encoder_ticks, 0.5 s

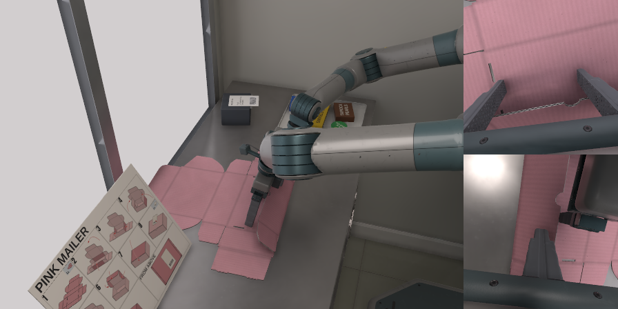R joints 59 22 -78 98 55 -76 -24, 613 -4 49, 21 23 -95, 97 8 23, 0. L joints 87 20 -123 90 71 -53 82, 657 104 17, 23 0 -97, 1 -100 0, 120. Torso joints 781. Base. Camera 312 1113 1051, 30 -73 -61, -93 -35 -4
2725,2303,1157,3159,2670,1181,1778,0,3039,2274,651,3075,2853,1441,2978,120,781,0,0,2048

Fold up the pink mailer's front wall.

2720,2277,1158,3057,2709,1202,1717,0,3025,2271,650,3056,2866,1451,2956,120,779,0,0,2048
